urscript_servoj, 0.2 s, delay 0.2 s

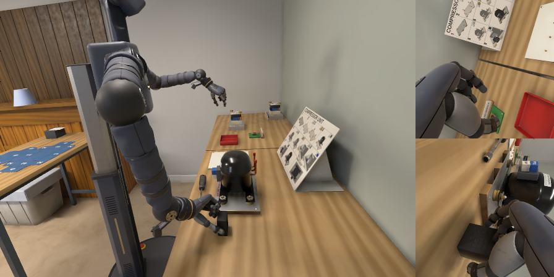R joints 13 81 -93 96 -109 -45 105, 296 -432 35, 73 -22 -65, 29 96 0, 44, tips 15 6 124, 14 87 125, 6 44 74, -10 40 66, -22 39 60. L joints 35 67 -36 108 73 -55 -31, 541 330 277, 28 20 -94, -58 82 0, 28, tips 15 -16 125, 15 -76 125, 6 -43 74, -10 -40 66, -21 -39 60. Torso joints 842. Base. Camera 153 -1030 538, 19 93 -32, 97 -23 -8
servoj([0.2204, 1.4203, -1.6304, 1.6692, -1.8969, -0.7815, 1.8288]) # right
rq_move(137) # right
set_thumb([0.015, 0.006, 0.124]) # right
set_index([0.014, 0.087, 0.125]) # right
set_middle([0.006, 0.044, 0.074]) # right
set_ring([-0.010, 0.040, 0.066]) # right
set_little([-0.022, 0.039, 0.060]) # right
servoj([0.6040, 1.1749, -0.6318, 1.8861, 1.2677, -0.9550, -0.5462]) # left
rq_move(180) # left
set_thumb([0.015, -0.016, 0.125]) # left
set_index([0.015, -0.076, 0.125]) # left
set_middle([0.006, -0.043, 0.074]) # left
set_ring([-0.010, -0.040, 0.066]) # left
set_little([-0.021, -0.039, 0.060]) # left
set_torso([0.842])
set_base([0.000, 0.000, 0.0000])

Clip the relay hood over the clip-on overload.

rq_move(169) # right
set_thumb([0.015, 0.014, 0.124]) # right
set_index([0.014, 0.078, 0.125]) # right
set_little([-0.021, 0.039, 0.059]) # right
set_little([-0.022, -0.039, 0.059]) # left
set_base([0.000, 0.000, -0.0003])
